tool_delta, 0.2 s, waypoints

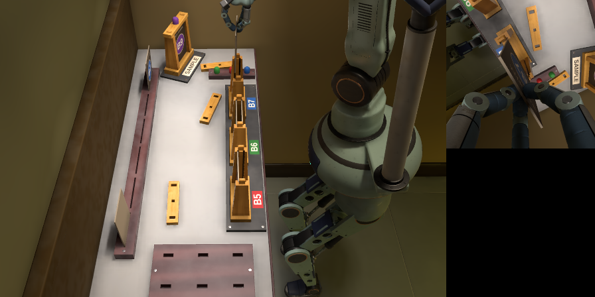R 38 777 1156, -6 100 0, -50 -3 87, 1, tips 0 -7 147, 9 6 147, -7 4 146. Base. Camera 1095, 0 75 66, 100 1 0

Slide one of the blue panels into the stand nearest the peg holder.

R501500499500500498499t500506497i492495496m507496496 B500500500
